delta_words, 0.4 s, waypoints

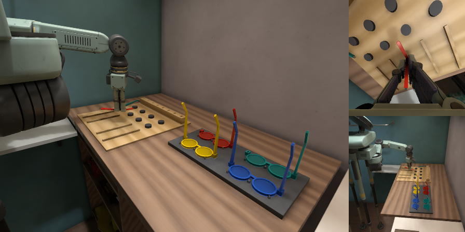R -221 257 727, -8 99 10, 10 10 -99, 7. Base. Camera 1135, 1 37 93, 100 -3 0

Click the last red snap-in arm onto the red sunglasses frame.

R right 15 up 21 away 42 tipaway 14 ccw 21 tipleft 4 close 7 B500500500
